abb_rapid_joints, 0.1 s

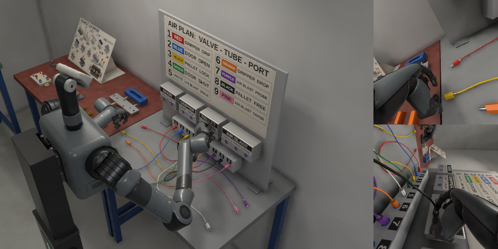R joints 27 40 -39 108 34 -30 -43, 658 -60 213, 83 6 -56, 6 98 19, 2, tips 18 33 107, 25 57 109, 6 45 63, -14 43 56. L joints -15 15 9 115 5 -68 23, 449 436 48, 1 -1 -100, -89 -46 0, 9, tips 17 -28 107, 26 -64 109, 6 -44 75, -13 -40 67. Torso joints 762. Base. Camera -334 -1164 1485, 47 61 -63, 79 -61 0
T_ROB_R: MoveAbsJ [26.9,40.3,-39.2,108.5,33.8,-29.9,-43.1], vmax, fine, tool0;
T_ROB_R: g_MoveTo 1.8;
T_ROB_R: Set_thumb [18.3,32.6,107.4];
T_ROB_R: Set_index [24.8,56.9,109.4];
T_ROB_R: Set_middle [5.6,44.9,63.2];
T_ROB_R: Set_ring [-13.6,43.0,56.2];
T_ROB_L: MoveAbsJ [-14.7,15.4,9.1,115.4,4.6,-68.1,23.4], vmax, fine, tool0;
T_ROB_L: g_MoveTo 8.9;
T_ROB_L: Set_thumb [17.0,-28.4,107.1];
T_ROB_L: Set_index [25.5,-64.1,109.0];
T_ROB_L: Set_middle [5.6,-43.6,74.8];
T_ROB_L: Set_ring [-13.1,-40.2,66.6];
Set_torso [761.5];
Set_base [0.0,0.0,0.0];

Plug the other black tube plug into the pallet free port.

T_ROB_R: MoveAbsJ [27.1,39.9,-39.3,106.9,33.3,-27.8,-44.2], vmax, fine, tool0;
T_ROB_R: g_MoveTo 0.5;
T_ROB_R: Set_thumb [22.2,51.6,97.4];
T_ROB_R: Set_index [23.8,38.9,96.5];
T_ROB_R: Set_middle [5.6,44.9,63.1];
T_ROB_R: Set_ring [-13.5,43.2,57.0];
T_ROB_L: MoveAbsJ [-14.4,15.4,9.0,115.1,4.5,-68.1,23.4], vmax, fine, tool0;
T_ROB_L: Set_thumb [16.8,-28.1,107.4];
T_ROB_L: Set_index [25.7,-63.6,108.5];
T_ROB_L: Set_middle [5.6,-43.7,74.4];
T_ROB_L: Set_ring [-13.2,-40.2,66.2];
